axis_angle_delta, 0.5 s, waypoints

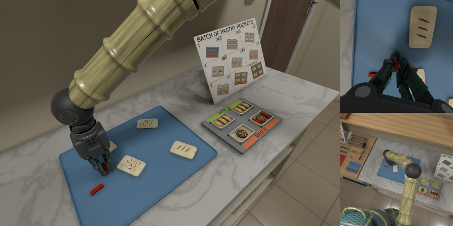R 723 185 34, 0 0 -100, 1 -100 0, 13. Base. Camera 333 174 499, 64 -41 -65, -57 -82 -6

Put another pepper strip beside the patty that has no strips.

position: -2.6 -7.2 4.1; rotation: 0.05 -0.94 0.34 0.2; gripper: 1.1
base: 0.0 0.0 0.0
